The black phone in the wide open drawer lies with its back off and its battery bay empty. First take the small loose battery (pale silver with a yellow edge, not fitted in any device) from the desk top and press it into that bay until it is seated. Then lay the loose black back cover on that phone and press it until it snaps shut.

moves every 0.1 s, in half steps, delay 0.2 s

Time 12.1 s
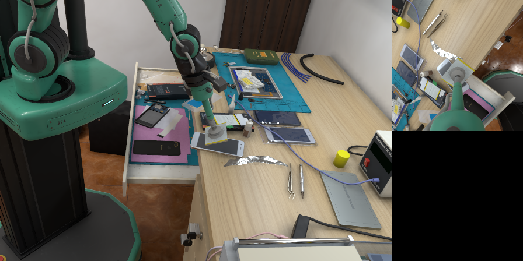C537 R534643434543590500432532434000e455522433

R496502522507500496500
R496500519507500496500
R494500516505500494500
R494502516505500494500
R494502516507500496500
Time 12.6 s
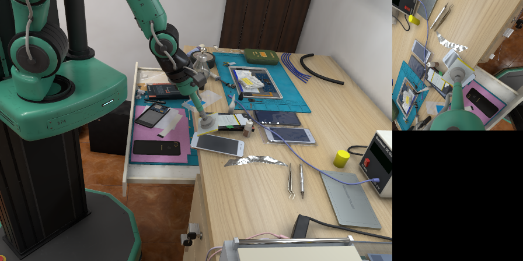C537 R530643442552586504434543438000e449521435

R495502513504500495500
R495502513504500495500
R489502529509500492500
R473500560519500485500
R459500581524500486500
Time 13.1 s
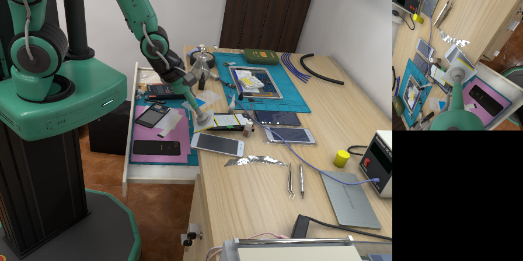C537 R528643447557582508437549440000e447521436

R451500589527500496500
R451500591526500506500
R449502593525498512500
R448502591525498515500
R447500589521500517500
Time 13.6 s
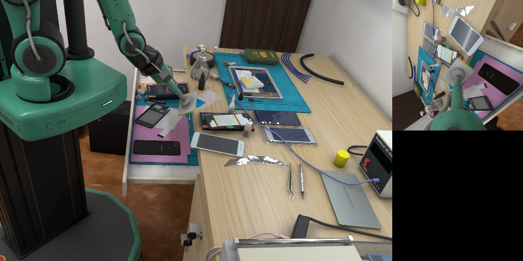C537 R515643470560576525439564454000e442521439

R446500588514500524500e471502500
R447502582507500532500
R451504577500500536500
R449512578494502538500
R449528578491504537500e532502554
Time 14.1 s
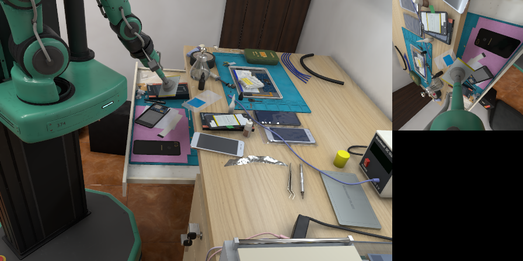C537 R499643492544583534425555463000e437520441

R452550571486506533500e543516575
R460574559481508530500
R473592538479510526500
R486598522478510525500
R493598512477510523500
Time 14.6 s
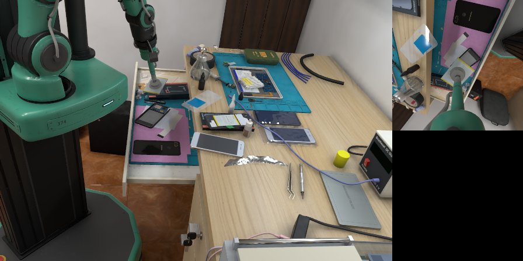C537 R487657510517597520410523462000e447525458

R497592507479508519500
R499568506486506512500
R499544503495504506500
R500522500
R502506499500500500500
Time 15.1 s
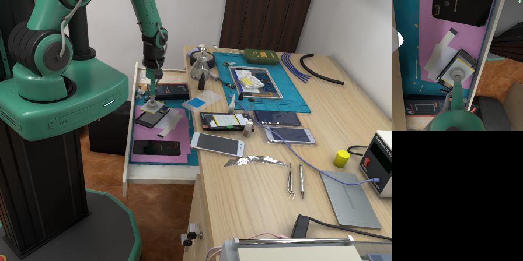C537 R485680514500600500406501467000e461543479

hold
hold
hold
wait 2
R502510499
R500520500
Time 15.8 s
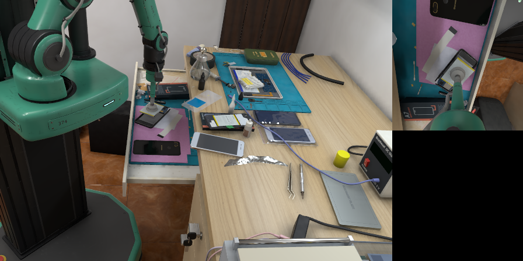C537 R485682514500600500406500467000e462545481

R499524498
R499522498
R502520499
R502516499
R502512499
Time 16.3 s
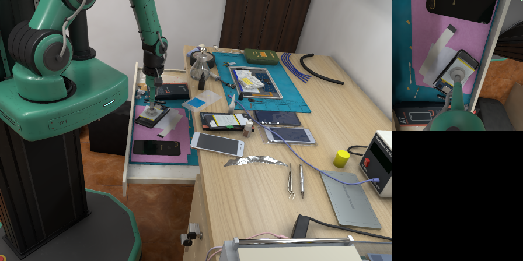C537 R485687514500600500406500467000e463549483

R502512499
R502514499
R502516499
R499524498
R499530498
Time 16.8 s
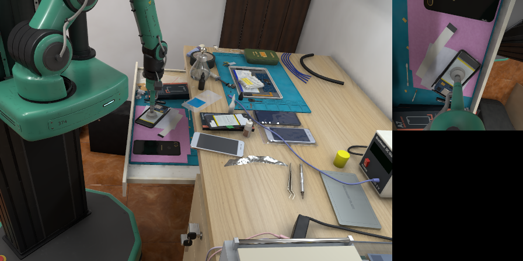C537 R485690514500600501406500467000e464551484

R501530497
R499528496
R499516496
R499504496
R498494497
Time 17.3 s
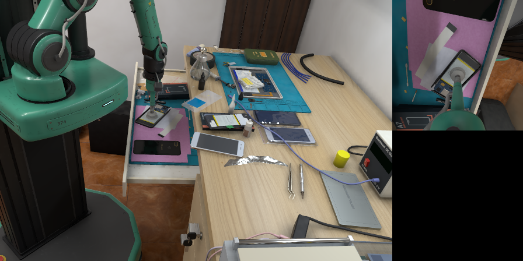C537 R485691514501600501406501467000e465552485

R498488497
R502488499
R502494499
hold
hold
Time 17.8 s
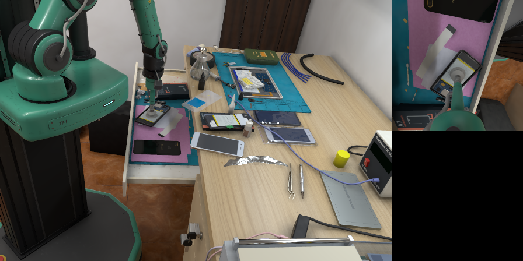C537 R485689514500600500406500467000e464551484

hold
hold
R501498497
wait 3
R500504500
R500510500500500500530
hold
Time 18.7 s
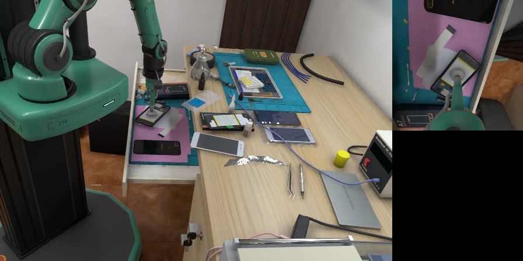C537 R485689514500600500406500467000e464550483

R502502499
hold
hold
hold
hold
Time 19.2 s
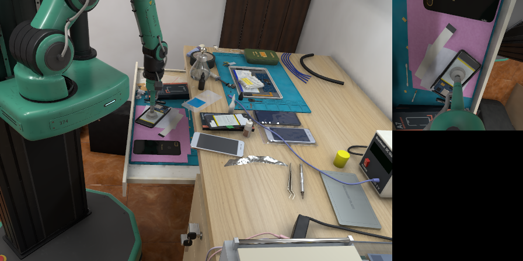C537 R485690514500600500406500467040e464551484

hold
R498482494500502500500
R499460488
R505440472500504500500
R510436450500508500500
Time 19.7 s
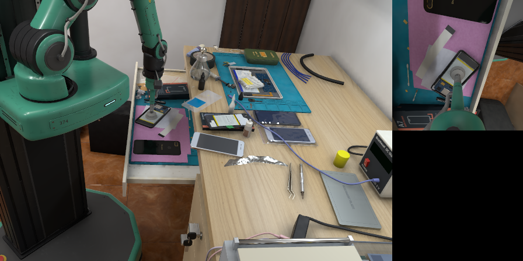C537 R485688513500600500405500468040e463550483

R515458427500508500500
R518486408501508502500
R519500403501508502500
R517504401498508501500
R517502404497508499500
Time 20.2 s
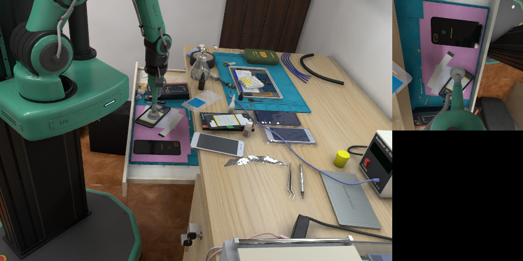C537 R489677495500600501403500475040e463538470

R518502408499508498500
R514502428499506498500
R508502451497504499500
R504500473
hold
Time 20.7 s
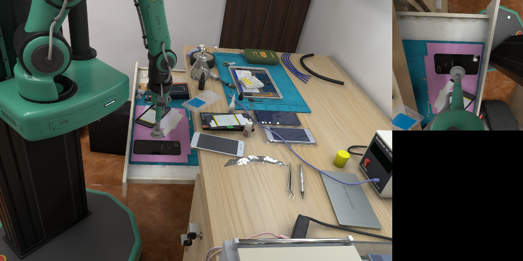C537 R494678472500600501402500481040e468536457

R501500497500500500500
hold
hold
hold
hold
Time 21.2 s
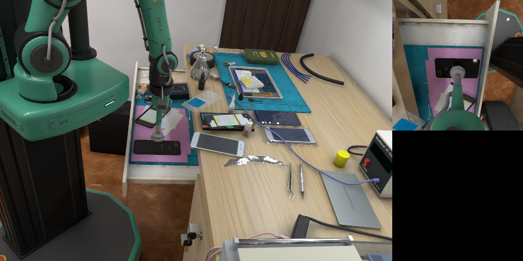C537 R495679470500600500402500482040e469536456

hold
R497498499
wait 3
R498514501500502500500
R499532503500504500500
R499542503
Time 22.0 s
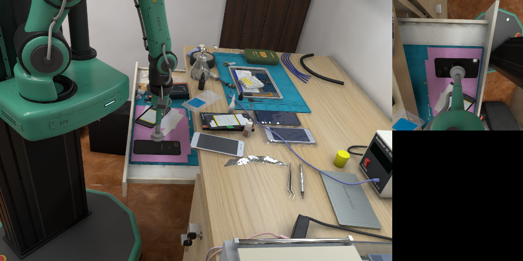C537 R494678470500600500402500481040e469536456

R501540502502502499500
R500534500
R500524500
R499516498
R499510498
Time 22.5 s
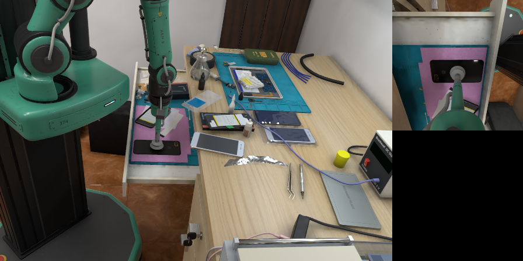C537 R494689471500600500401500484040e475544460

hold
hold
R499500498500502500460
hold
R499502498500500500500
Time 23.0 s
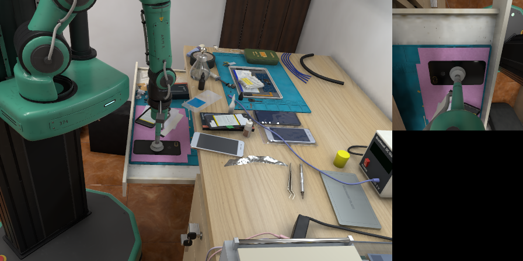C537 R494691471500600500401500484040e477546460

hold
hold
hold
hold
hold
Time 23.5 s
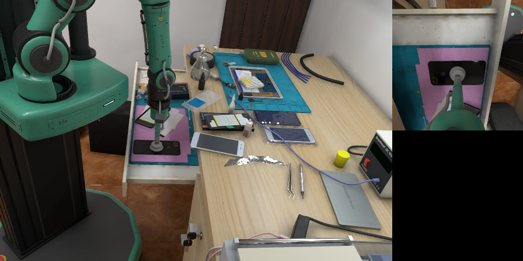C537 R494691471500600500401500484000e477546461

R502482499
R500464500500498500500
R497454507500490500500
R496452512500482500500
R498468508
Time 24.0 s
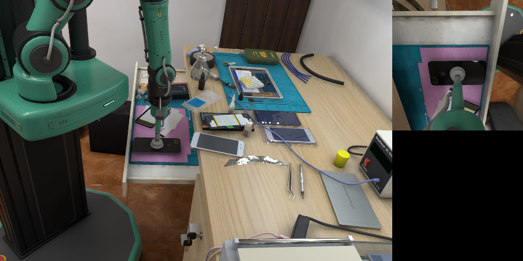C537 R494687471500600500401500484000e474543459

R498490501499496503500
hold
hold
hold
hold
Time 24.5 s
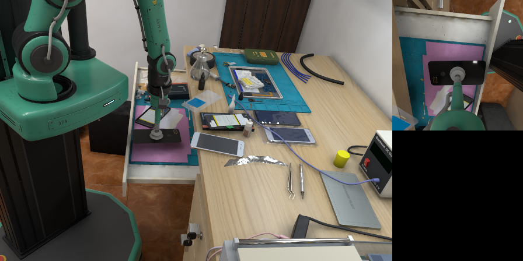C537 R493681473500600500403500475000e470538458

R502502499
R504502499
hold
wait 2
R492498517500488500500
R485498539500474500500
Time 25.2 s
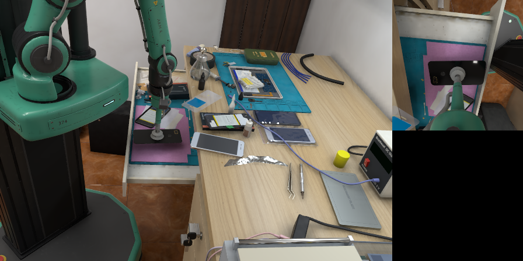C537 R494681473500600500403500475000e470538458

R483498550502468499500
R483498553503466501500
R484500555501466502500
R482500556501466502500
R481500557501464502500
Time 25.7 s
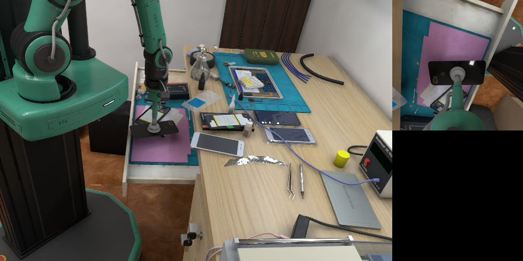C537 R490680483500600500411500454000e467538464

R482500556502464499500
R482500556502466499500
R482500556501466502500
R482500556501466502500
R482500556501466502500
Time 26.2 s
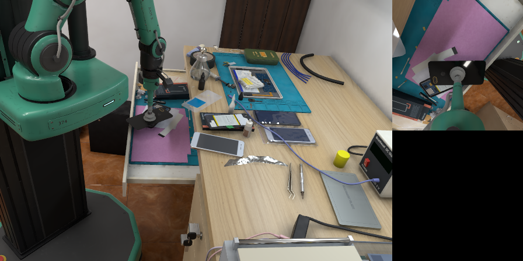C537 R484680499501600500431500427000e462540473

R481500554501466502500
R484500552501468502500
R488502539502474499500
R492502527502482499500
R495502513
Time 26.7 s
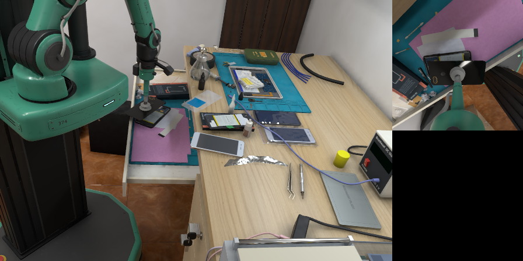C537 R479681514500600500458500409000e458544481

R501500504501498502500
hold
R502500499
hold
hold
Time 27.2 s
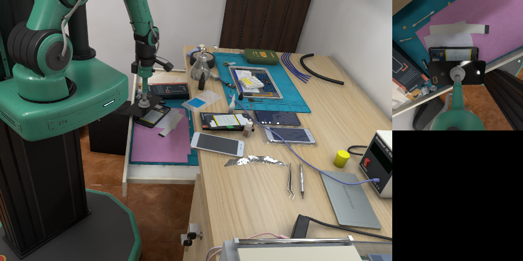C537 R478681518500600501466500406000e457545483

hold
R521506495
R542514494
R542526494
R531532496
R518528498
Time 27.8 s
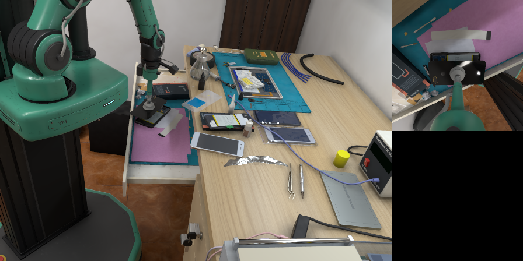C537 R483683518500600500466500406000e460547483

R506518498
R502512499
R502512499
R500516500
R499520498
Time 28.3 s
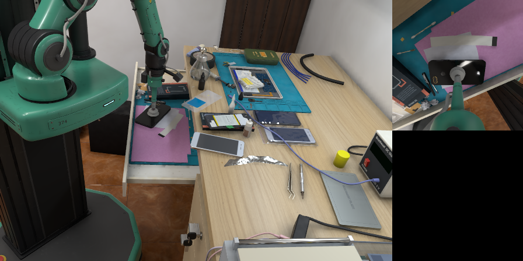C537 R486689517500600500466500406000e464552485

R499526498
R499532498
R498534497
R497530495500500500500
R497520495
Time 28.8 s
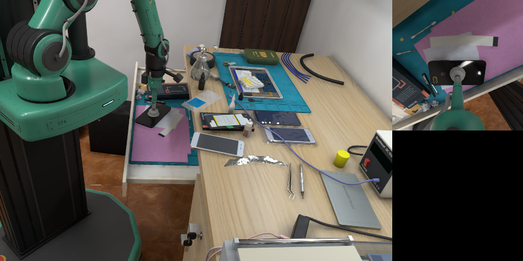C537 R487690518500600500466500406000e464553485

R497506495
R497494495
R497482495
R502480499
R502490499
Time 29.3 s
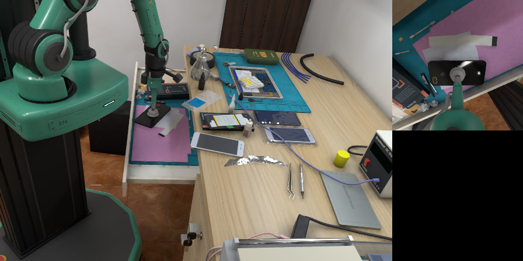C537 R486689517500600500466500406000e464553485

hold
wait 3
R502506499
R502512499
R500512500
R500510500500500500530
